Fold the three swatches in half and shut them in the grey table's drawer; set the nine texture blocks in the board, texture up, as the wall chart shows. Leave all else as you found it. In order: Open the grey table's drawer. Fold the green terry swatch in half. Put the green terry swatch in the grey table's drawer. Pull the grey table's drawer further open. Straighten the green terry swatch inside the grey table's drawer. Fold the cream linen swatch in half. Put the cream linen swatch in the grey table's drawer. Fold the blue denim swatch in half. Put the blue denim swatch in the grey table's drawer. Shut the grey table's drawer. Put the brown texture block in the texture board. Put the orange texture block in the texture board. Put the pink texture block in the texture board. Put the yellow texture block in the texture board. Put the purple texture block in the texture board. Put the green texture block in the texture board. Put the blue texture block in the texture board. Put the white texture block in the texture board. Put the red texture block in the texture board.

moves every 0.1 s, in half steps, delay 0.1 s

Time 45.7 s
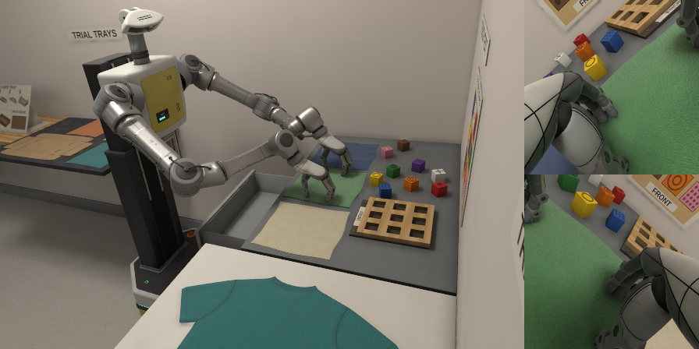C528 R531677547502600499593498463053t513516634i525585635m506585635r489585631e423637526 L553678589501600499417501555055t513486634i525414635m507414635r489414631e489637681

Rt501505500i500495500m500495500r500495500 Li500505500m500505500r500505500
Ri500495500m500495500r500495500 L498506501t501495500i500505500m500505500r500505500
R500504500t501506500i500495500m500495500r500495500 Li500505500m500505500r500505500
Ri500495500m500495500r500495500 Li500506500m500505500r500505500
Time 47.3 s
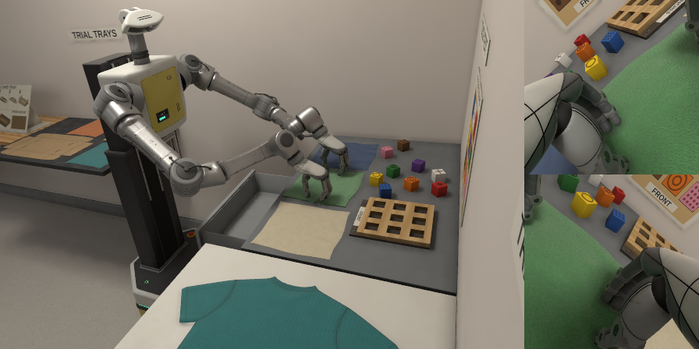C528 R531677547502600499593498463033t513516635i525566636m507564636r489558632e423637526 L553677589502600499417502555036t513483634i525431636m507431636r489440631e489637681

Ri500492499m500493499r500494500 Lt504461489i498521493m499513495r500498500
Ri500492499m500494499r500495499 L498504501t504464487i498520492m500512496r500502500
Ri500492499m500494499 Lt501477491i498515494m500509497r500504500
Ri499492499m500494500 L498504501t501477491i497515494m500509497r500505500
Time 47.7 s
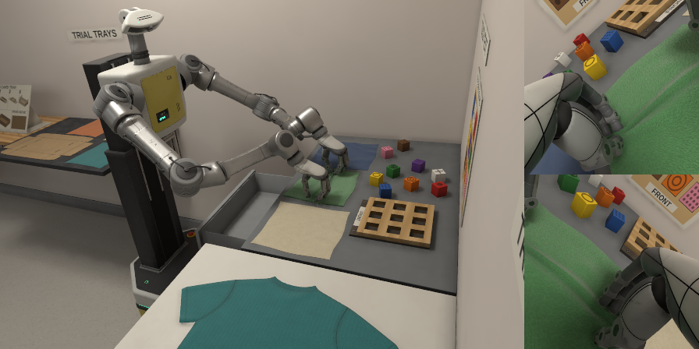C528 R531678547502600499593498464026t513516635i526559636m507558635r489552631e423637526 L553678589501600499417502555003t517460630i525442633m506441633r489440631e489637681

R496504500i499495499m500495500 Lt502476490i497517494m499510497r500505500
Rt502510499m499499499 L499506503t502475489i497518493m499511496r500505500
R497506499t503525496i497489496m499495497 Lt502474488i497519492m499512496r500504500
R498506501t504537490i496485493m499491495 L499506503t503472488i496520492m500513496r500504500
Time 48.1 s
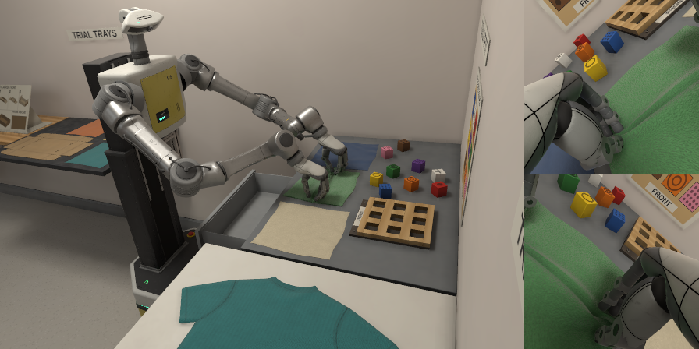C528 R531678547502600499593498463017t514520634i524552635m507555635r489551631e423637526 L553678589502600499417502555002t517461631i524443634m506442634r489445631e489637681

Rt505542485i495480490m499489495 Lt503472487m500512495
R497506499t504536485m499489495 Lt503470487i497521491m499513495
Rt504537485i494486492m499490495 Lt503469486i495521490m498514494
Rt504537485i494484491m500490495 Lt504468486
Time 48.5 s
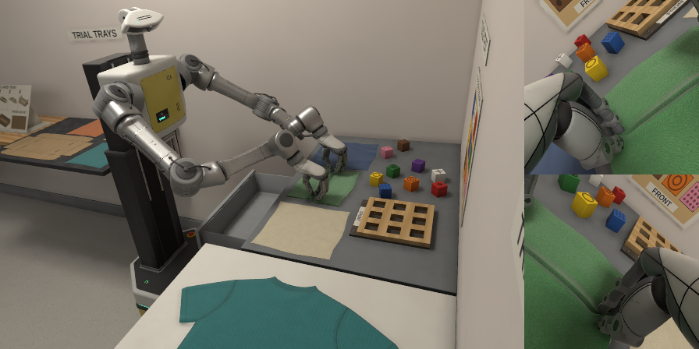C528 R531678547502600499593498464001t516532633i524549634m507551634r489551631e423637526 L553677589502600499417502555000t517462632i524445635m504445636r489449631e489637681

Rt504537485 L497510503t504467485i495522490m501514493
Rt504537484i494482490 Lt504467485
Rt504537484 L497510503t504466484
R499504498t504537484 L497510503t504465484i494522489m502514493
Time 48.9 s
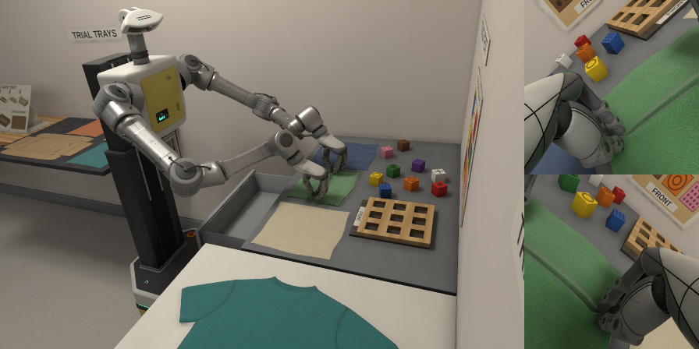C528 R531678547502600499593498463001t516533633i525549634m505550634r489551631e423637526 L553677589502600499417502555000t517462633i525447635m503446636r489449631e489637681

Rt504537484 L499510503t504465484
R499506498t504537484 Lt504465484
Rt504537484 L497508503t504465484
R499504498t504537484 Lt504464483
Rt504537484 Lt504464483
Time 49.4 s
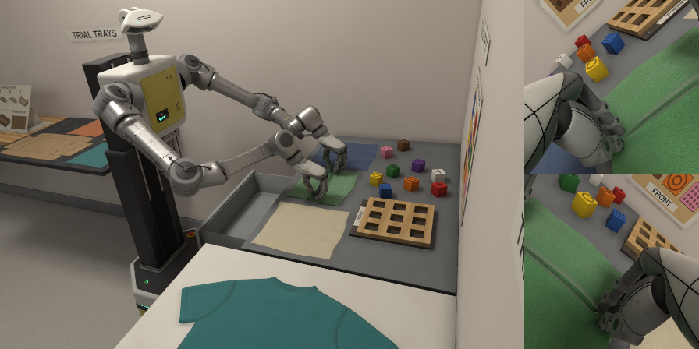C528 R530677547502600499593498464000t516533633i525550634m505551635r489551631e423637526 L553677589502600499417502555000t517462633i525447635m507446636r489449631e489636681

Rt504537484 Lt504464483i493523488
Rt504537484 Lt504464483
Rt504537484 Lt504464483
R499506498t504537484 Lt504464483i493522489
Rt504537484 Lt504464483
Rt504537484 L499508503t505464483
Rt504537484 Lt505463483
R499504498t504537484 Lt505463483
Rt504537484 Lt505463483
Rt504537484 Lt505463482
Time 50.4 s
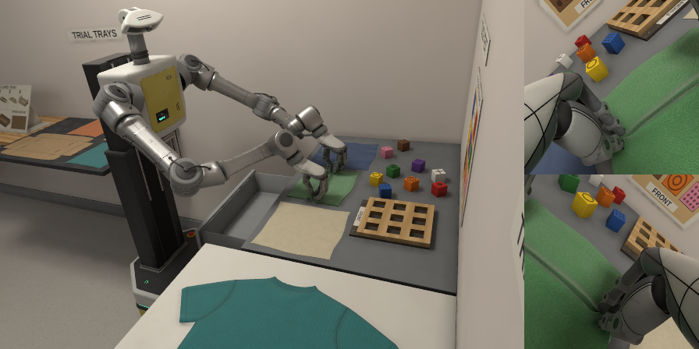C528 R530677547502600499593498464000t516534634i525550634m505551635r489551631e423637526 L553676589502600499417502555000t517461634i525447635m507446637r489449631e489636681

Rt504537484 Lt505463482
Rt504537484 Lt505463482
Rt504537484 Lt505463482
Rt504537484 Lt505463482
Rt504537484 Lt505463482
R501502497t504537484 L499504503t505463482
R501494497t504537484 L497498503t505463482
R499484498t504537484 L497486503t505463482
R499472498t504537484 L497474503500498500500t505463482
R497460499500498500500t504536484 L495462504t505463482
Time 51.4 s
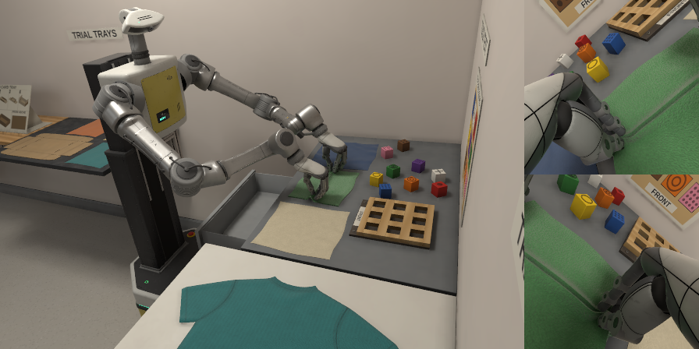C528 R531676547501600499593499463000t516535634i525551635m505551635r489551631e423636526 L553675589501600499416501555000t518456632i525449635m507449635r489449631e489636682

R496452502t504536484 L493456503t503472485
R495452502500498500500t504536484 L490452502500498500500t503472485
R494454501500498500500t504536484 L487456501t503472485
R494470501t504536484 L490470502t503472485
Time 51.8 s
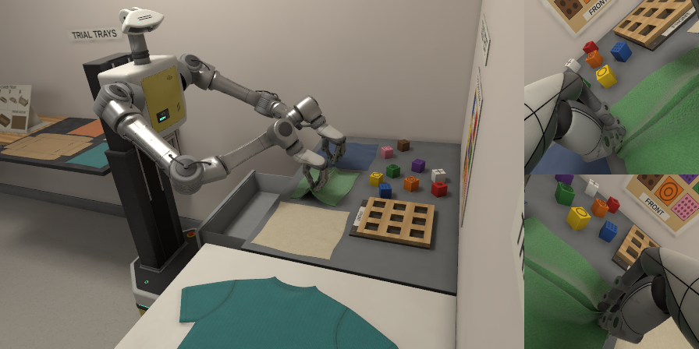C528 R530667547502600499593498465000t516535634i525551635m505551635r489551631e424633524 L552666590501600499416502554000t518453632i526448635m506453633r489449631e491633683

Rt504536484 Lt502476488i495515492m500502497r500496500
Rt504536484 Lt502476488
R498498501t504536484 L498498501t505475486i495517490m499503496
Rt504536484 Lt504483491i497514493m499502498
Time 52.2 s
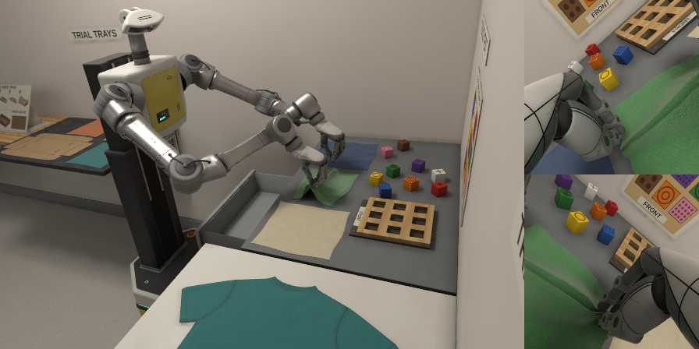C528 R530664547501600499594499465000t516535634i525551635m505551635r489551631e424632523 L551664590501600499416502553000t518452631i525446636m507450633r489445631e491632683

Rt504536484 Lt502491495i498510495m499500499
R497502499t504536484 L497500499t501496497i497506497m500497501r500497500
R497506499t504536484 L497506497t498510501i497492501m500487502r500491500
R498512496t504536484 L497510493t496521503i500481502m500482503r500487500
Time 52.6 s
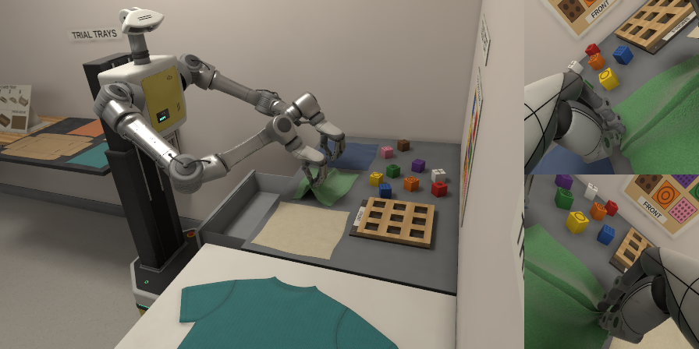C528 R530664547501600499594499465000t516535634i525551635m505551635r489551631e424632523 L551664590501600499416501554000t518452630i526445635m506448633r489443631e491632683

R498514496t504536484 L496514491500498500500t496523503i501481502m500480502r500485500
R498518495t504536484 L496516491t497515502i500485501m500487501
R498520495t504536484 L496522491t499506501r500493500
R498522495t504536484 L497524493t500501500i499498499
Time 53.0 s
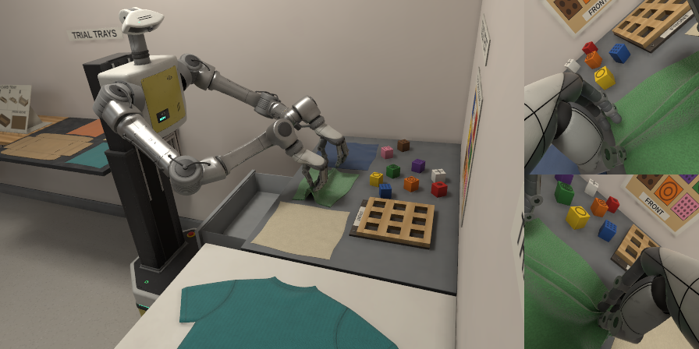C528 R530668546501600499594499465000t516535634i525551635m505551635r489551631e424633523 L551667588501600499415501553034t514475633i526425637m506426636r489427631e490634681

R498524495t504536484 L496524495t500499500
R498522496t504536484 L497524499499498498500i499501499
R498520496t504536484 L497522499
R498516496t504536484 L497518499500500500500
